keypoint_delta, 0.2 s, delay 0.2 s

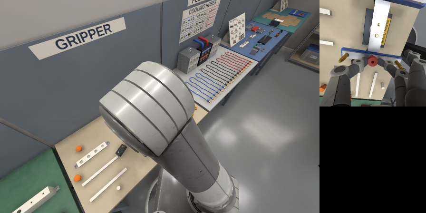R -138 742 293, 2 100 -2, 77 -3 -63, 22, tips 0 -24 175, 30 95 176, 0 21 177, -30 95 177. Base. Camera 1725, 0 80 59, 100 0 0

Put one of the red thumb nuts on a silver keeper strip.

R501498499493500500506501501t500498500i500500500m500502500r500500500 B500500500
